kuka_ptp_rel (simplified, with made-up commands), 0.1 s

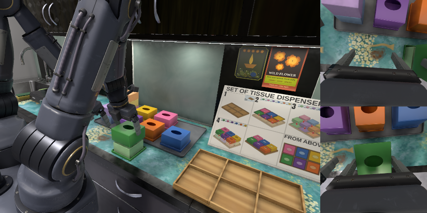R joints -14 21 12 127 -54 37 67, 385 -107 112, 30 0 -95, 2 -100 0, 100. L joints -65 35 -43 130 -26 13 51, 391 85 88, 39 1 -92, 2 -100 0, 110. Torso joints 525. Base. Camera -81 -565 462, 78 51 -36, 55 -83 3

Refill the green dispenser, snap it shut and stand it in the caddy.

R: PTP_REL {A1 -0.49, A2 1.23, A3 -0.81, A4 0.20, A5 -1.64, A6 -0.99, A7 1.72}
R: GRIP(86.0)
L: PTP_REL {A1 3.24, A2 -1.35, A3 2.53, A4 -0.71, A5 1.23, A6 1.28, A7 -0.79}
